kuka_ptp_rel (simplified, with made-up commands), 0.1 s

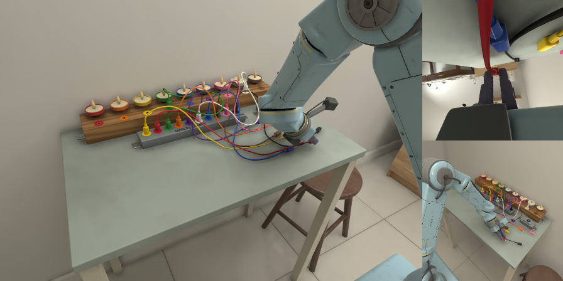R joints -26 32 -25 122 -66 55 -56, 475 -100 827, -2 -75 -66, 100 -4 1, 11. Torso joints 374. Base. Camera 91 419 1244, 71 -38 -60, -45 -89 2

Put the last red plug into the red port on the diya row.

PTP_REL {A1 0.16, A2 -2.15, A3 1.19, A4 -2.43, A5 3.25, A6 2.64, A7 -2.36}
GRIP(0.0)
